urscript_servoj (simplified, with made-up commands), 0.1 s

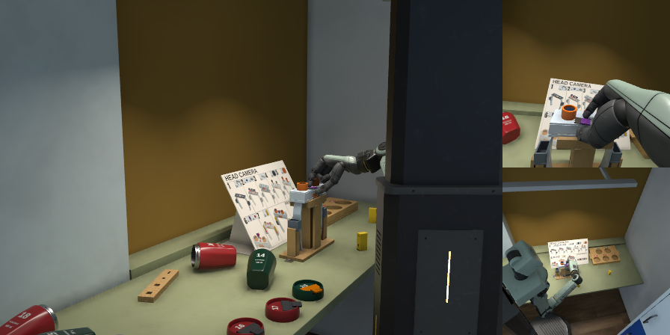R joints 1 -6 119 61 -78 -28, 468 219 1008, -4 64 -77, 71 56 42, 12, tips 19 35 148, 21 78 150, 8 53 90, -13 48 80. Torso joints 720. Base. Camera -1144 350 1327, 99 5 -16, 5 -100 -1
servoj([0.0186, -0.1079, 2.0783, 1.0578, -1.3575, -0.4969])
rq_move(229)
set_thumb([0.019, 0.035, 0.148])
set_index([0.021, 0.078, 0.150])
set_middle([0.008, 0.053, 0.090])
set_ring([-0.013, 0.048, 0.080])
set_torso([0.720])
set_base([0.000, 0.000, 0.0000])

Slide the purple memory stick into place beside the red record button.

servoj([0.0135, -0.1389, 2.1075, 1.0338, -1.3180, -0.4750])
set_thumb([0.020, 0.034, 0.148])
set_index([0.021, 0.077, 0.150])
set_middle([0.008, 0.052, 0.089])
set_ring([-0.013, 0.048, 0.079])
set_base([0.000, 0.000, -0.0004])
